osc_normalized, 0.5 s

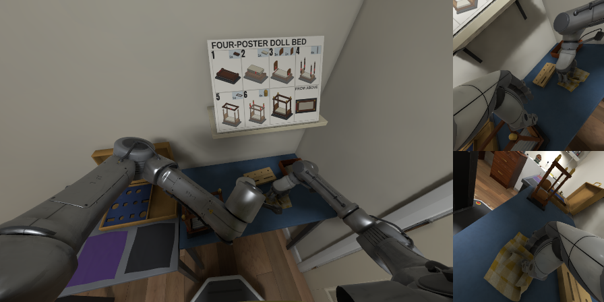R 524 -307 14, 0 0 -100, -10 100 0, 19, tips 17 38 130, 25 73 133, 7 74 133, -11 44 65. L 415 -104 232, 0 0 -100, -98 20 0, 32, tips 15 -27 134, 25 -75 135, 7 -75 135, -11 -43 72. Base. Head -4 45. Camera 136 -8 784, 70 -5 -71, -7 -100 0

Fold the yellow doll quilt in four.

[0.000, -0.028, -0.005, 0.000, 0.000, 0.000, 0.34, -0.005, -0.061, 0.017, 0.007, 0.018, 0.009, 0.000, 0.018, 0.014, 0.000, -0.003, 0.041, 0.000, 0.000, 0.000, 0.000, 0.000, 0.000, 0.38, 0.000, 0.000, 0.000, 0.000, 0.000, 0.000, 0.000, 0.000, 0.000, 0.000, 0.000, 0.000, 0.000, 0.000, 0.000, 0.000, 0.000]
